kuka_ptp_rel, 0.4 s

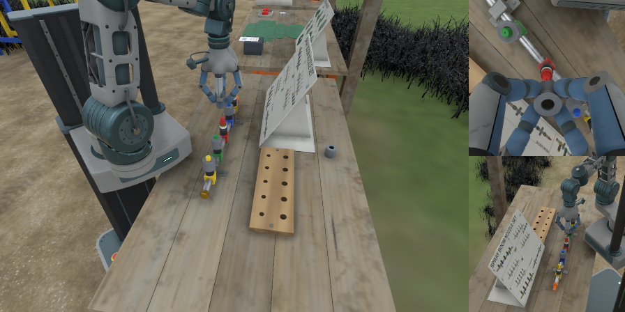R joints 3 -106 5 109 0 66 -36, 150 318 184, 0 0 -100, -75 66 0, 28, tips 0 -23 157, 25 0 157, 0 23 158, -22 0 157. Torso joints 580. Base. Camera 776 -108 588, -61 46 -65, 61 79 -2

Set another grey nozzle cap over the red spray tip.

PTP_REL {A1 0.38, A2 -0.15, A3 2.06, A4 2.20, A5 0.02, A6 -4.26, A7 -0.25}
GRIP(13.1)
